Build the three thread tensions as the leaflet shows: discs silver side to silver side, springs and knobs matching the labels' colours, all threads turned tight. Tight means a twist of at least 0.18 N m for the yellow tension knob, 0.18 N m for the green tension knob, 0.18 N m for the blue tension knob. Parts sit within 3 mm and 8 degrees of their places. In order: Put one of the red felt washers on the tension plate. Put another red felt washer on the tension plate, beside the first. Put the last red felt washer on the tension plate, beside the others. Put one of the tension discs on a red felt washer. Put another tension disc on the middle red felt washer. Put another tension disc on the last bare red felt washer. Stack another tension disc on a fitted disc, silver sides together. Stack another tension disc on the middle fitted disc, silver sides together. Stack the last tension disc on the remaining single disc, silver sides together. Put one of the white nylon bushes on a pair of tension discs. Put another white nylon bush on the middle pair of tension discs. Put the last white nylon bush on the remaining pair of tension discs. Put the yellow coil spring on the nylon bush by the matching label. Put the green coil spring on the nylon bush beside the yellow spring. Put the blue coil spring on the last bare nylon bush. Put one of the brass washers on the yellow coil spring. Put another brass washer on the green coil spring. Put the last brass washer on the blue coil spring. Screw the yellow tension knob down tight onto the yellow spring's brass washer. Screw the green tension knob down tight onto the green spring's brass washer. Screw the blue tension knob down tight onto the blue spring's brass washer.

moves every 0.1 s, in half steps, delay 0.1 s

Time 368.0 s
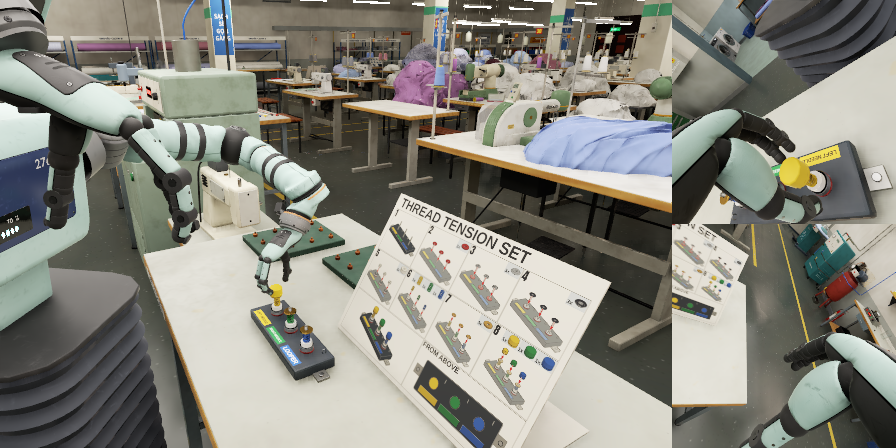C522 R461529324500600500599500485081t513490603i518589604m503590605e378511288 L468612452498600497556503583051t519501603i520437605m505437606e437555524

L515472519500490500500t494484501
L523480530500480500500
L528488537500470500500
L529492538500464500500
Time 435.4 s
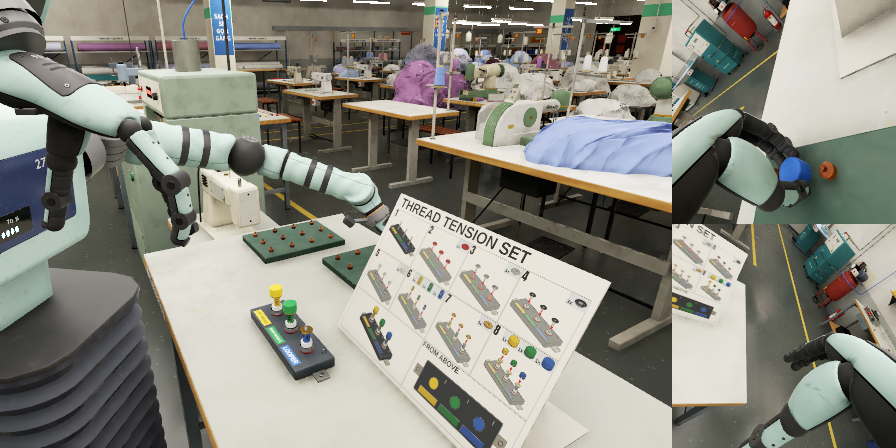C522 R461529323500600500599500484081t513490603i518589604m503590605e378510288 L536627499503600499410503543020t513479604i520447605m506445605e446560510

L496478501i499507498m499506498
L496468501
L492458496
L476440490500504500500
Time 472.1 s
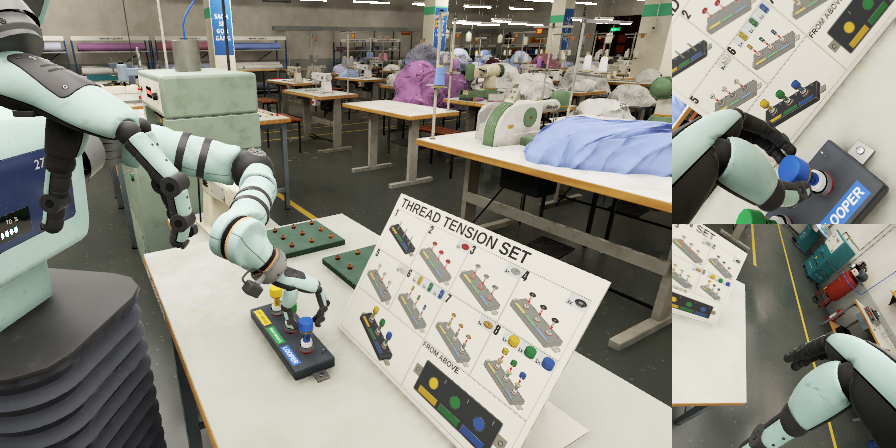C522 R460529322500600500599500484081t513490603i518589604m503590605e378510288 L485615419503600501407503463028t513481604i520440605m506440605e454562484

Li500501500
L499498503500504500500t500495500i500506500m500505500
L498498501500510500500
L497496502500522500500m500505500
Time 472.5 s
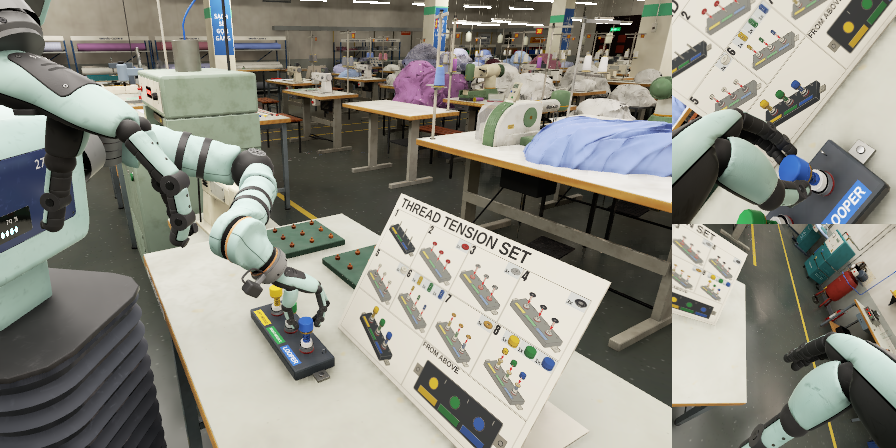C522 R460529323500600500599500484081t513490603i518589604m503590605e378510288 L485615419503600501406503466022t513479605i520444606m506443605e454562485

L497496502500536500500t500494499i499504499m500502499
L498498504500564500500t501480493i498511496m499509496
L498498504498590501500t503469487i498516494m499514493
L498496504498604501500t502472488i498514495
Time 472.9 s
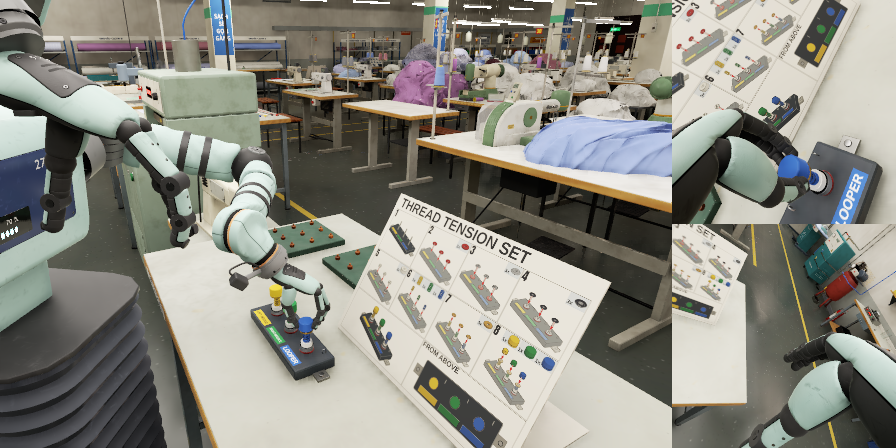C522 R460529322500600500599500484081t513490603i518589604m503590605e378510288 L485615419502600500401502512017t514476604i520446605m505445604e451562496

L499496506500608500500i498515495m500514495e481466568
L499496506498606501500t501475490i498514495m500513495
L498496504498602501500t500478492i498513496m500512496
L499496503498598501500t499482493i498511496m500510496
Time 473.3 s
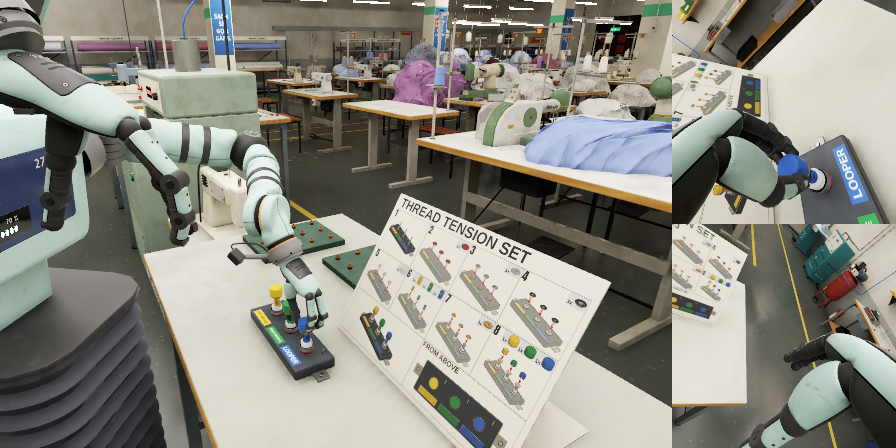C522 R461529323500600500599500484081t513490603i518589604m503590605e378510288 L485615419501600500440501580017t515475604i520446605m505445605e449554507

L501496504498592501500t498485495i498509497m500508497
L502496503498594501500t498488496i499507498m500507498
L502496503498600501500t498490497i499507498m500506498
L501496502497606502500
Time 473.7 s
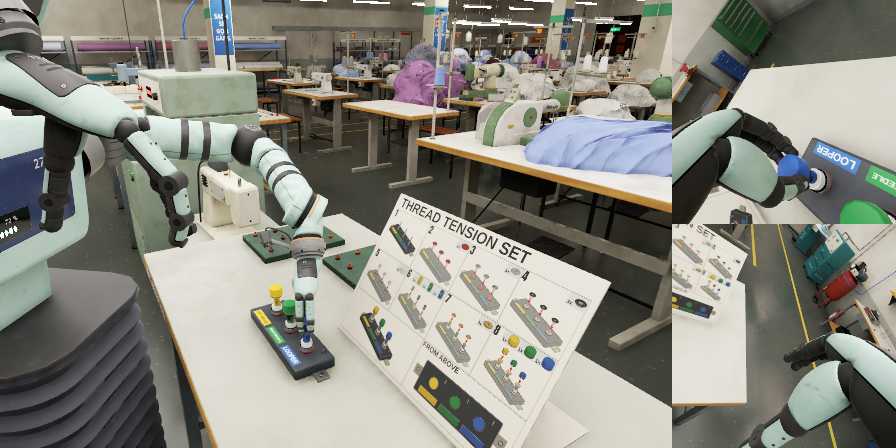C522 R460529323500600500599500484081t513490603i518589604m503590605e378510288 L485615420500600499508501600018t514476604i520446605m505444605e450555503

L501496502498606501500t498488496i499508498m500507497
L500496500498606501500t498485495i498509497m500509496
L500494500501606502500t499482494i498511497m500510496
L498494501500580500500m500511496
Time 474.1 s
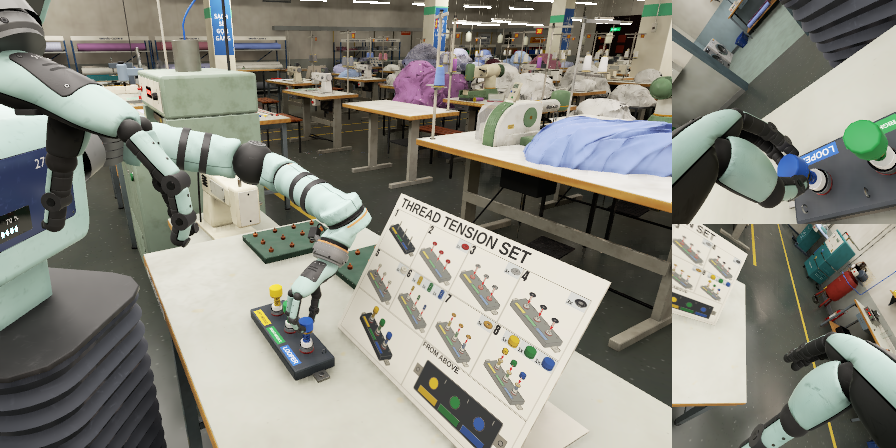C522 R461529323500600500599500484081t513490603i518589604m503590605e378510288 L485615420498600498578503563018t514475604i520446605m505444605e455559483

L497494499500536500500t499481493
Li498511496
hold
L498494501502500499500t499484495i498509497m500509497
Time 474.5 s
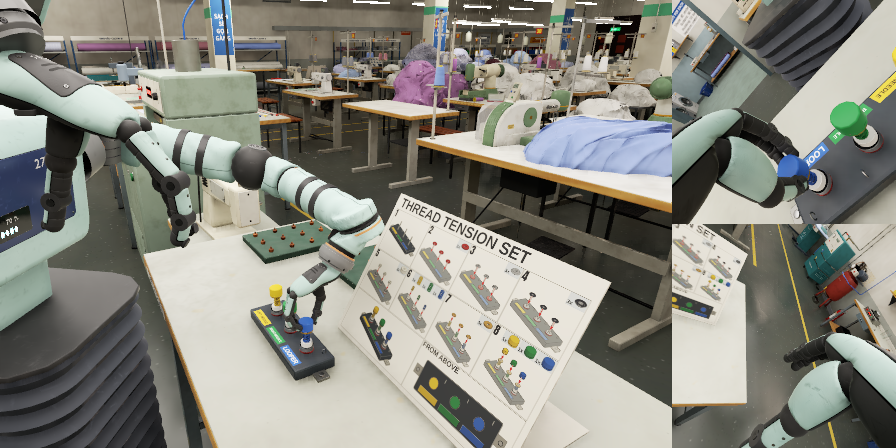C522 R461529323500600500599500484081t513490603i518589604m503590605e378510288 L485615420497600498586503550017t513476604i520447605m506444605e456558478

L498494501502498499500t500492498i499504499m500504499
L498494501500494500500t501500500i500500501m500501500
L498494501500468500500t500501500i500499500m500499500
L498496501500432500500t500501500i500499500m500499500
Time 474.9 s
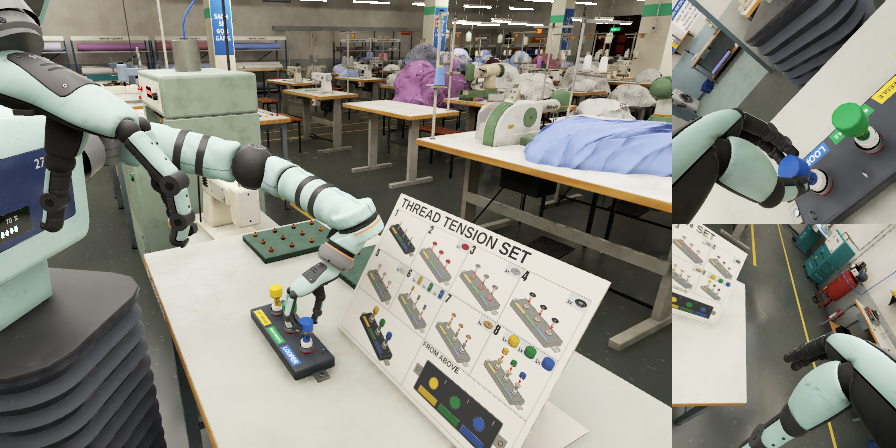C522 R461529322500600500599500484081t513490603i518589604m503590605e378510288 L485615420498600499581502559021t514478604i521445606m506443606e455559481

L497498502500410500500t500501499i500498499m500498499
L498496504500402500500t500502499i500498499m500497499
L498496504497402499500
L497498502497402499500t500501500i500499500m500499500
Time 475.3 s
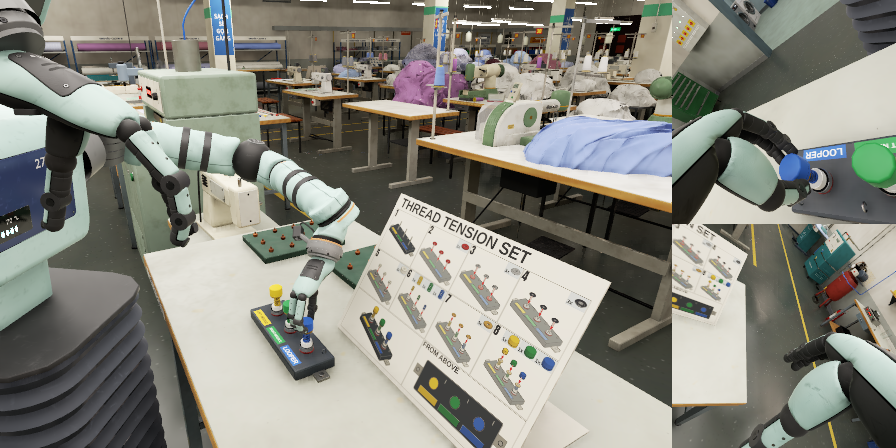C522 R460529323500600500599500484081t513490603i518589604m503590605e378510288 L485615420500600499523501597026t514480604i521442605m506440605e451558500

L498498501499402498500m500501500
L497498499499406498500
L493498500497408499500
L494498499498408501500i500499500
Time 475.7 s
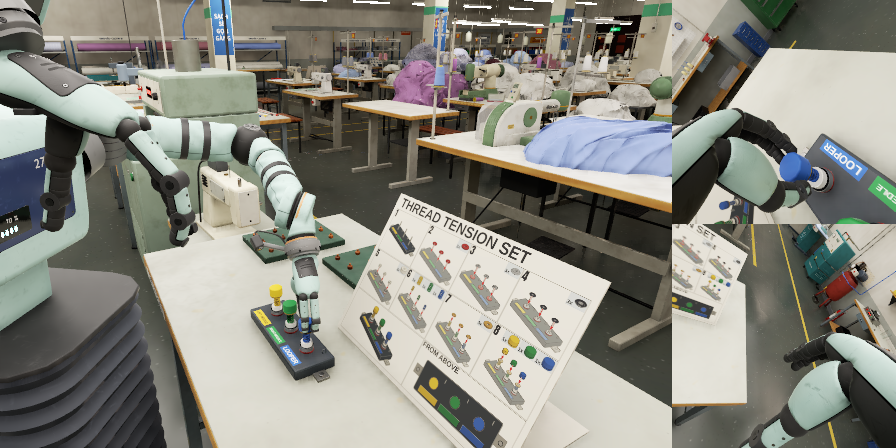C522 R460529323500600500599500484081t513490603i518589604m503590605e378510288 L485615420501600499453501588026t513480604i521442605m506441605e449552507

L497498499497406499500m500499500
L500496500498404497500
L498496501501402497500i499499500e515530451
L498496501502402499500t499500501m500500501
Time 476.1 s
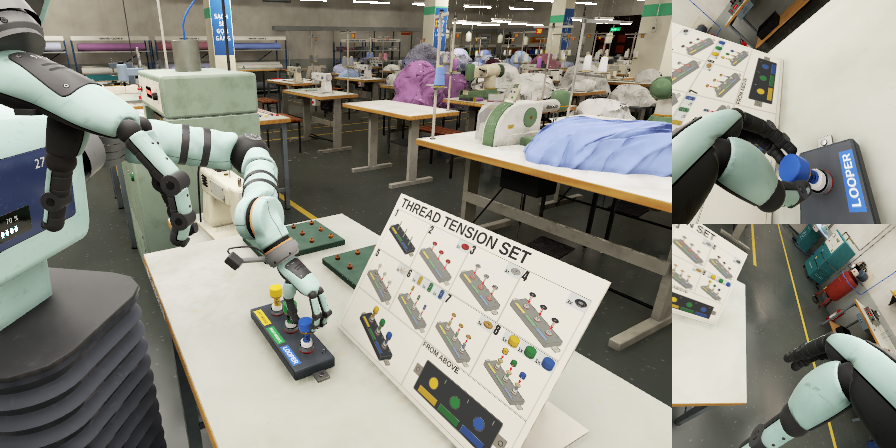C522 R460529323500600500599500484081t513490603i518589604m503590605e378510288 L485615420501600498406502535027t513480604i520441605m506440605e450559502

L500498500502402499500t499501501
L499498498503402498500e521514413
L497496499503420498500
L498496501503460498500
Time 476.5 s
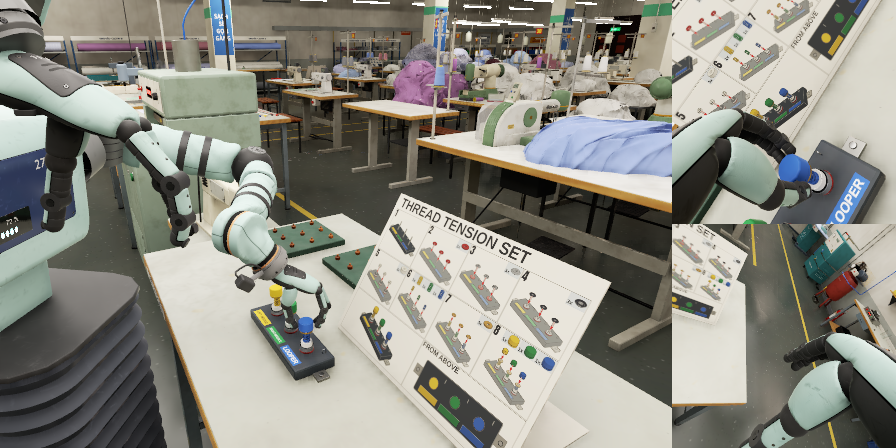C522 R461529322500600500599500484081t513490603i518589604m503590605e378511288 L485615419502600500405502468028t513481605i520440605m506440606e454562486

hold
hold
hold
hold
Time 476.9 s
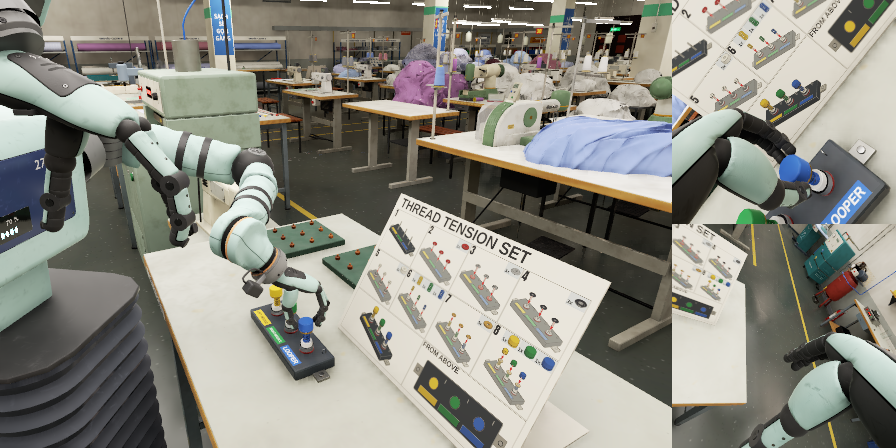C522 R460529323500600500599500484081t513490603i518589604m503590605e378511288 L485615420503600501407503463028t513481605i520440605m506440606e454562484

L498496501500504500500t500496500i500502500m500503500
L498496501500510500500t500494500i500505500m500506500
L497498502500520500500
L498498504500534500500t500498499i501500500m500501499
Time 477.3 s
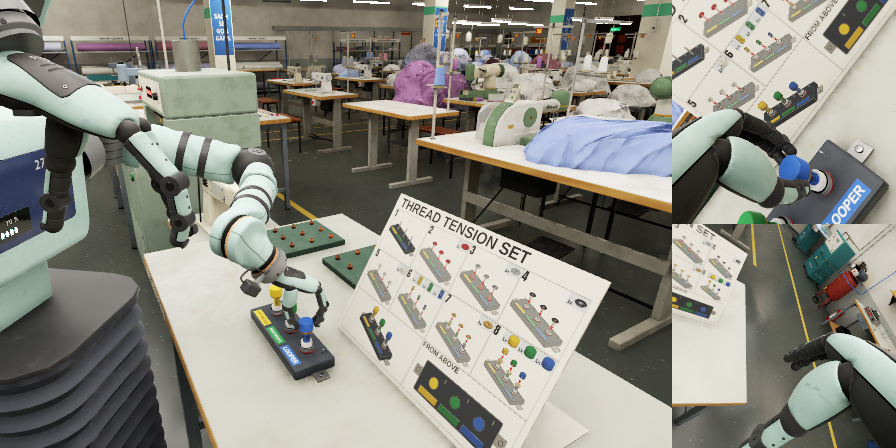C522 R460529322500600500599500484081t513490603i518589604m503590605e378511288 L485615419502600501404503471022t513478605i520444605m506444606e454562486

L498498504500564500500t501487496i500504499m499506497
L499498503500592500500t502477492i499510497m499510495
L499496503498604501500t503471488i498514495m499514494e481476578
L499496503498606501500t503471487
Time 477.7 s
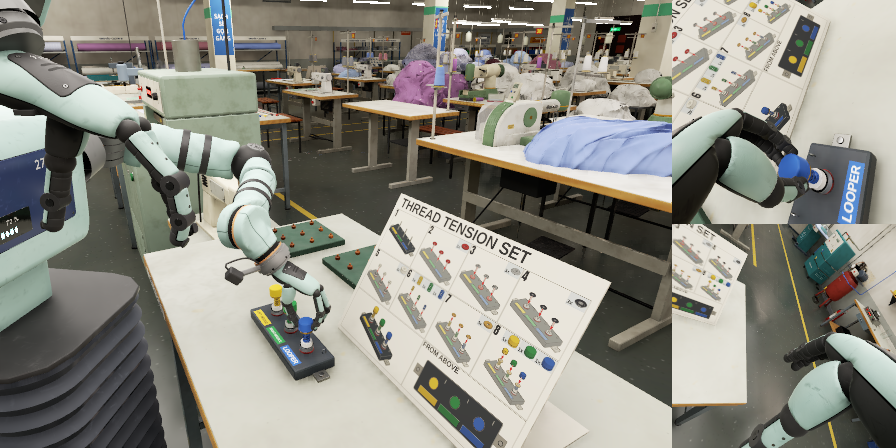C522 R460529323500600500599500484081t513490603i518589604m503590605e378511288 L485615420502600500405502532018t513476604i520444605m505445605e450560500

L497496502498606501500i498514495m500514494
L497496502498606501500t503473489
L498496501497598499500t503475490i497514496
L499496503497590499500t503477491i497512496m500513495
